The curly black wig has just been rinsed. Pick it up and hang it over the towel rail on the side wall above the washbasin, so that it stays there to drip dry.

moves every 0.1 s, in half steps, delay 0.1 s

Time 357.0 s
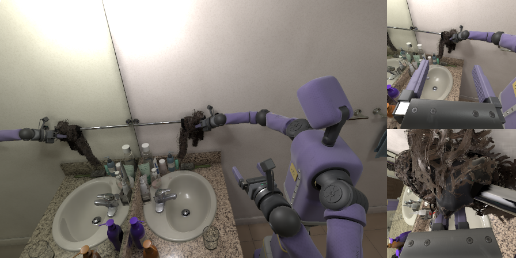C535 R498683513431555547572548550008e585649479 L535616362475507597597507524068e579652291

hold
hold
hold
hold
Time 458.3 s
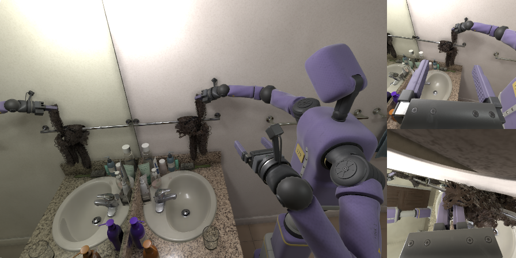C535 R498641523424545547563568537005e587618481 L535593362476507597597507524068e579628292

hold
hold
hold
hold
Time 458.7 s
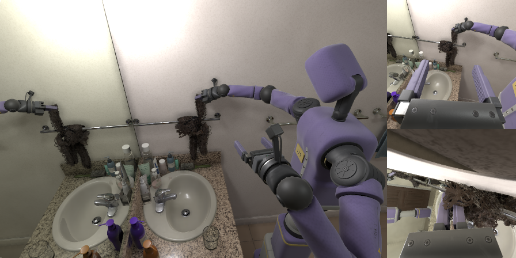C535 R498641523424545547563568537005e587618481 L535593362476507597597507524068e579628292

hold
hold
hold
hold
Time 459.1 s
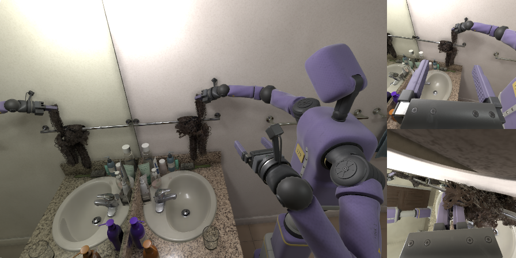C535 R498641523424545547563568537005e587618481 L535593362476507597597507524068e579628292

hold
hold
hold
hold
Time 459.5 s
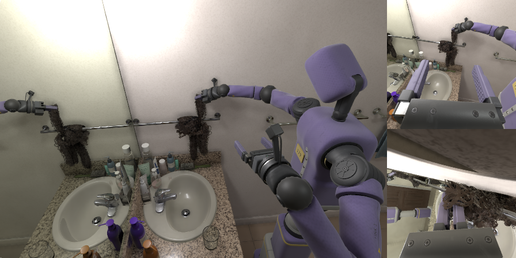C535 R498641523424545547563568537005e587618481 L535593362476507597597507524068e579628292

hold
hold
hold
hold
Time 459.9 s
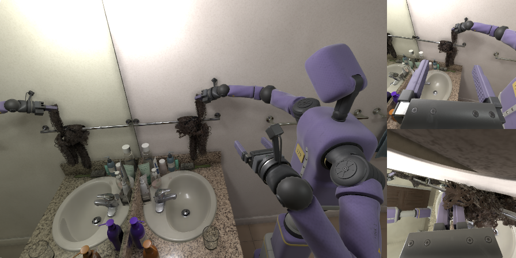C535 R498641523424545547563568537005e587618481 L535593362476507597597507524068e579628292

hold
hold
hold
hold
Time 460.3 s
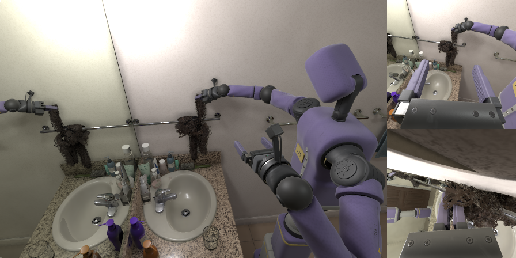C535 R498641523424545547563568537005e587618481 L535593362476507597597507524068e579628292

hold
R506502494496502502500
R506508492494504502500
R506512492492504502500
